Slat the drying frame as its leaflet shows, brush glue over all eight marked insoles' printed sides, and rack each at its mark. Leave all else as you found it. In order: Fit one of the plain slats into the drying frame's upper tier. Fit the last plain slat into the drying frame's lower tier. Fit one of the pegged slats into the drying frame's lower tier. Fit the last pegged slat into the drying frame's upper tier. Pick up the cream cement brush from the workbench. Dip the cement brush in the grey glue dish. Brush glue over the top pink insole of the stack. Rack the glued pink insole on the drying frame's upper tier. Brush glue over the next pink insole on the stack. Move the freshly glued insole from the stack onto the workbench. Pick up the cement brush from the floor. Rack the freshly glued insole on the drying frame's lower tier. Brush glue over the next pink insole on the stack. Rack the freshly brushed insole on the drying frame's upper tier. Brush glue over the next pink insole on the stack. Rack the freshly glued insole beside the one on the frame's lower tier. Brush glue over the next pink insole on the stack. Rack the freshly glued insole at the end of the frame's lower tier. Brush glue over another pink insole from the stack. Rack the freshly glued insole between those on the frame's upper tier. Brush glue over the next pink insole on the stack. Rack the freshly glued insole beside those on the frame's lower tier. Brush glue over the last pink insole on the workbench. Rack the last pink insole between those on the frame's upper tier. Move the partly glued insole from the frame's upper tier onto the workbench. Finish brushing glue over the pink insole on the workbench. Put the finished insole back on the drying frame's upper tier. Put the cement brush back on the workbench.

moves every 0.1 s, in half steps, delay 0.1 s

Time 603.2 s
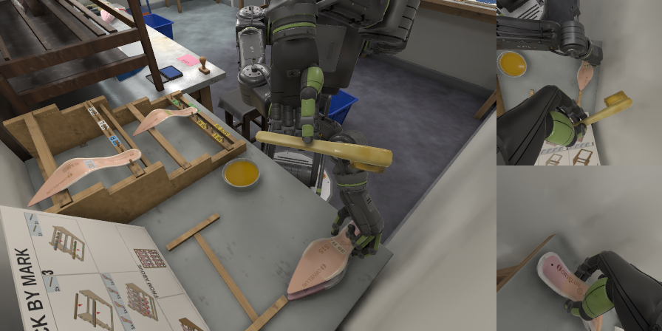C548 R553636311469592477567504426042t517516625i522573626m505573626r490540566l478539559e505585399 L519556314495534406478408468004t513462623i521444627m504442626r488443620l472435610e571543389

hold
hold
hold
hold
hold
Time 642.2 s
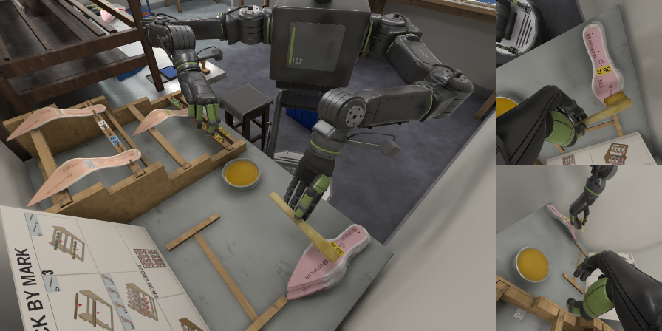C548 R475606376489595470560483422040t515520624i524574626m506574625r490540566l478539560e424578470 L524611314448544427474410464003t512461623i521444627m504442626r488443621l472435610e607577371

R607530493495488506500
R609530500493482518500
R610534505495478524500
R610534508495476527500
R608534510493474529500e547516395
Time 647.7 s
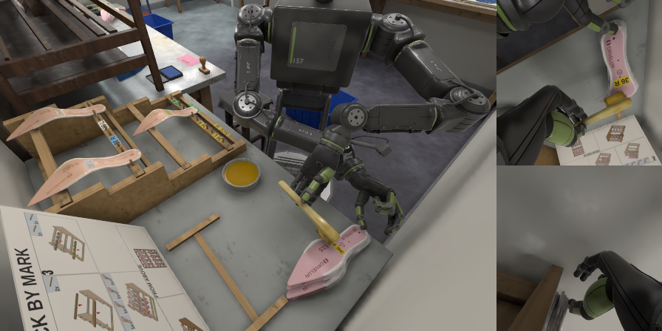C548 R575639321474527407595490471040t513519625i524574626m506574625r490540566l478539560e499611407 L529621328439509422499401489003t512461623i521444627m504442626r488443620l472435610e629593375

L514516478505500504500
Rt512499500 L532500451509500508500e530486505
L541488438511502509500
Rt512499500 L537486445509502508500
L505496491502500501500
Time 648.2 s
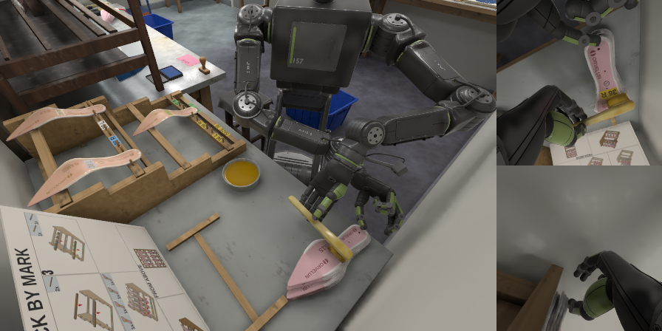C548 R575639321474527407595491470040t514519624i524574626m506574625r490540566l478539560e499611407 L537622316437510423505402483003t512461623i521444627m504442626r488442621l472435610e636591377

Rt513499500 L470504540494500495500
Rt513500500 L452508564489500491500
L458506557491498492500
L491500511498498499500
Rt513499500 L523494462506500505500
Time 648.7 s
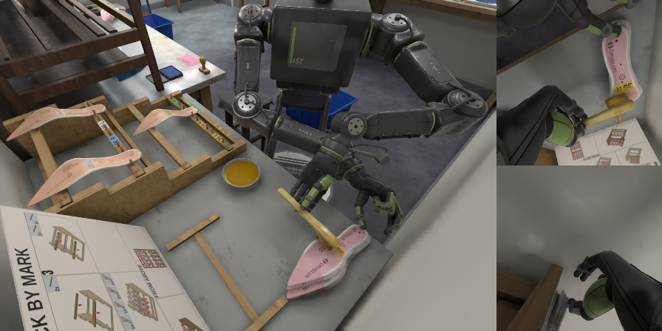C548 R575639321474527407595491471039t515520624i524574626m506574625r490540566l478539560e499611407 L530624326438509422501401488003t512461623i521444627m504442626r488442621l472435610e630594376

L540488436511500509500e531476504
L536486444509502508500e524478503
Rt513499500 L504494490502502501500e503494500
L469506539494500495500
L451510566491498489500
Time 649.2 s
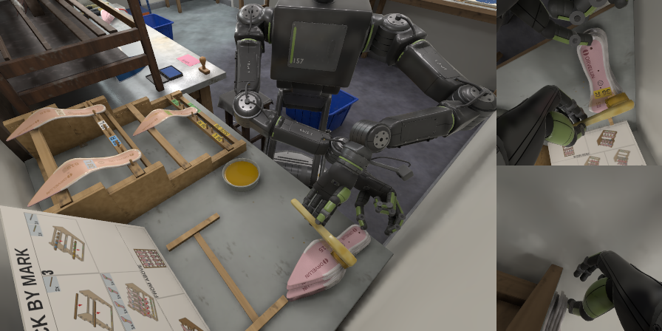C548 R575639321474527407595491470040t515519624i524574626m506574625r490540566l478539560e499611407 L533623319437510423503401485003t512461623i521445627m504442626r488442621l472435610e633591376

Rt513500500 L456506557494498489500
L480498504506500487500
L506490447520500486500
L517482419526500485500
Rt513499500 L513484427523500486500
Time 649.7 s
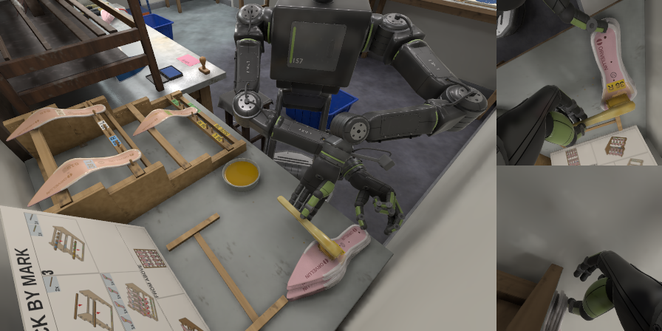C548 R575639321474527407595491471040t515519624i524574626m506574625r490540566l478539560e499611407 L530623316440525424491403476003t512461623i521445627m504442626r488442621l472435610e624587373

L488494484512500486500
L462504544499502489500
L451508571492502488500
L454506568492502488500
L475502534497500495500
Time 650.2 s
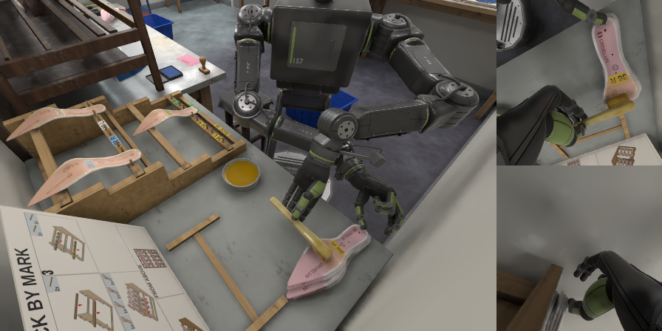C548 R575639321474527407595491470040t515520624i524574626m506574625r490540566l478539560e499611407 L522624323443532425479405475003t512461623i521445627m504442626r488442621l472435610e614584371

Rt514499501 L501498498
L513496482503498503500e508494499
L511496481505500504500e513496501
R496508502 L508496488e506498500
Le503498500
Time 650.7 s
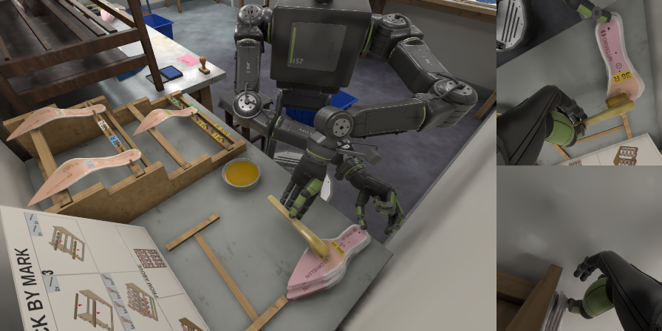C548 R575639321474527407595491471040t515519625i524574626m506574625r490540566l478539560e499611407 L524623321443533425480406473003t512461623i521445627m504442626r488442621l472435610e615584371

Rt513499499
Rt513498499 L499500502
hold
Rt512498500
hold
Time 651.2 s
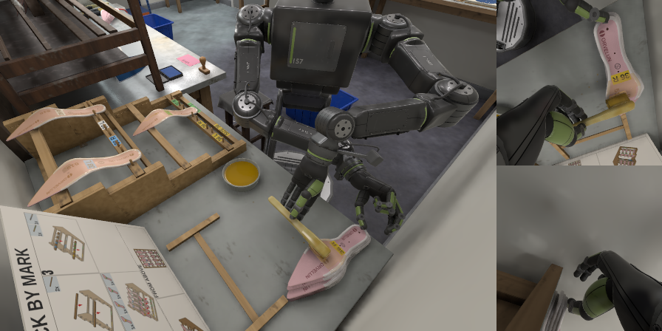C548 R575639321474527407595491471040t515519624i524574626m506574625r490540566l478539560e499611407 L524623321443533425480406473003t512461623i521445627m504442626r488442621l472435610e615583371

L499500502
hold
hold
Rt511498500
hold
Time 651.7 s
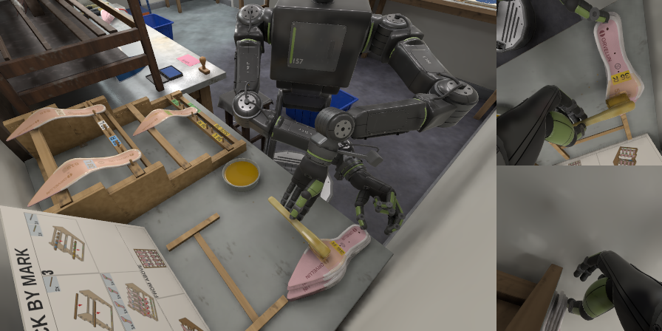C548 R575639321474527407595491471040t515519624i524574626m506574625r490540566l478539560e499611407 L524624321443533425480406474003t512461623i521445627m504442626r488442621l472435610e615584371

hold
L492500512498500499500
L486500519497500497500
Rt510499500 L483500522497500497500
L488500516500500497500
